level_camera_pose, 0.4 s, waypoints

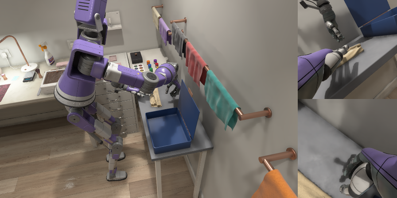R 86 958 1166, -51 86 -9, 83 51 20, 22, tips 15 28 124, 21 65 126, 4 65 125, -13 65 122. L -130 1046 1206, 35 92 -17, -93 37 8, 28, tips 56 -104 75, 26 -140 101, 4 -153 102, -18 -145 98. Base. Camera 1757, -4 65 76, 100 6 0
R521740541449586491583551520022t500500500i500500500m500500500r500500500 L468762551535592483407537508028t500500500i500500500m500500500r500500500 B500500500

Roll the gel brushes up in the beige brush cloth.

R528741540450586492584550522022t501499500 L473764550548587486412547494028i501497496r501500500
